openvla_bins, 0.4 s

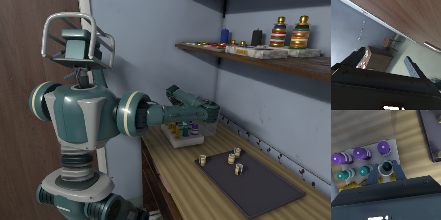R 125 64 1275, 40 80 45, 31 35 -88, 37. L -567 -220 1142, -88 48 -5, 34 68 65, 110. Base. Camera 667, 1 -93 -36

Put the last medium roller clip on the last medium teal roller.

127 155 138 128 128 128 76 128 128 128 128 128 128 255 128 128 128
